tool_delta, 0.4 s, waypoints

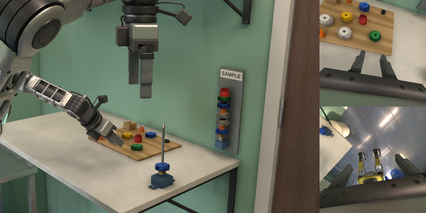R -36 175 781, 0 100 0, 24 0 -97, 110. L -139 495 1315, 51 71 49, 69 -1 -72, 39. Base. Camera 1402, 1 27 96, 100 -3 0

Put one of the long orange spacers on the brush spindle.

R500500500 L529338533532500469494 B500500500
